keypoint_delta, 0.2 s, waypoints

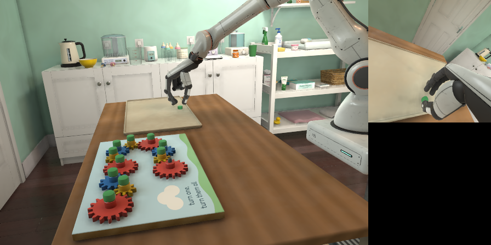R -37 301 1235, 1 100 0, -93 1 37, 26, tips 21 43 176, 34 90 178, 9 91 178, -14 57 94, -31 55 85. Base. Camera 348, -2 31 95, 100 5 0

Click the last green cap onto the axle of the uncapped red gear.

R502513504505500499496500502t500500500i500500500m500500500r500500500l500500500 B500500500
